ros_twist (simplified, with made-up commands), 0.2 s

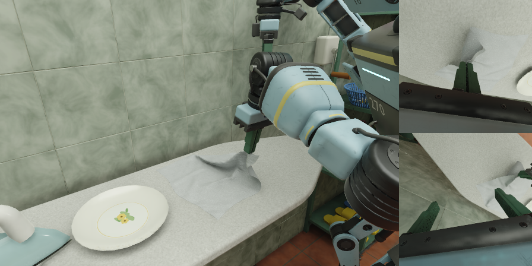R 458 -20 1172, 0 0 -100, 0 100 0, 110. L 494 192 991, 16 -13 -98, 70 71 2, 2. Camera 504 785 1287, 18 -90 -40, -98 -19 -3

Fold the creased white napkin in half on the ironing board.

right_twist: {linear: {x: 0.000, y: 0.000, z: 0.000}, angular: {x: 0.00, y: 0.00, z: 0.00}}
right_gripper: {position: 0.110}
left_twist: {linear: {x: 0.069, y: 0.074, z: 0.017}, angular: {x: 0.00, y: -0.01, z: 0.03}}
left_gripper: {position: 0.004}
